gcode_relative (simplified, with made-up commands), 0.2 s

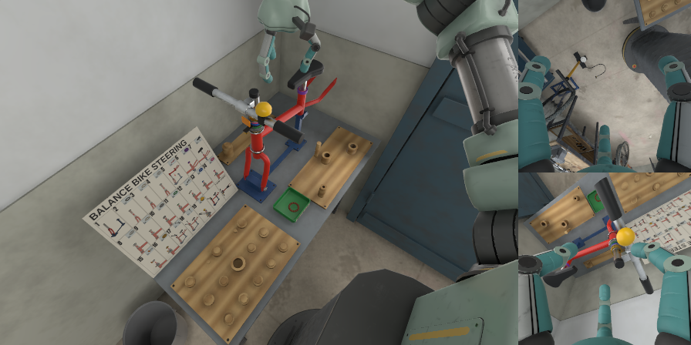R 506 -397 556, 1 0 -100, 89 45 0, 79, tips 0 -48 146, 41 23 146, -41 24 146. L 407 349 594, 0 0 -100, 0 -100 0, 142, tips 0 82 147, 71 -41 147, -71 -41 147. Base. Camera 246 47 897, 34 -45 -82, -82 -57 -3

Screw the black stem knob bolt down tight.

T1 G91 G1 X-2.0 Y0.8 Z1.2 A0.0 B0.0 C0.0 S79.1
